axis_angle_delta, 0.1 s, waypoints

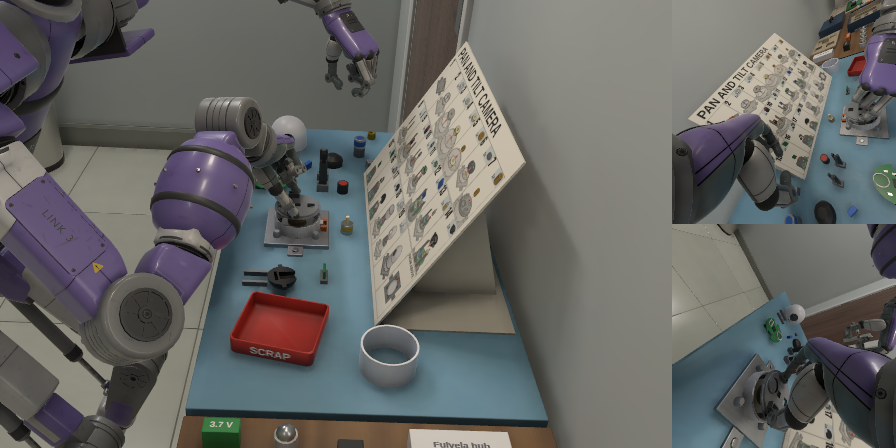R 394 135 60, 49 9 -87, -18 98 0, 35, tips 15 13 124, 15 80 125, 7 45 63, -10 44 56. L 442 344 158, 0 0 -100, -82 58 0, 13, tips 17 -27 107, 17 -67 108, 7 -43 74, -10 -40 66. Base. Camera 581 -783 633, -11 83 -55, 99 16 6

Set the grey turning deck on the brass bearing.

right position: 0.0 0.0 -1.0; rotation: -0.11 0.71 0.69 0.4; gripper: 2.1; thumb: 0.1 2.1 -0.3; index: 0.2 -2.0 -0.3; middle: 0.0 0.0 0.1; ring: 0.0 -0.1 0.1
left position: 0.0 -0.1 0.0; rotation: 0.01 -0.20 0.98 0.6; gripper: 1.3; thumb: 0.0 0.1 0.0; index: 0.0 0.0 0.0; middle: 0.0 -0.1 0.0; ring: 0.0 0.0 -0.1
base: 0.0 0.0 0.0
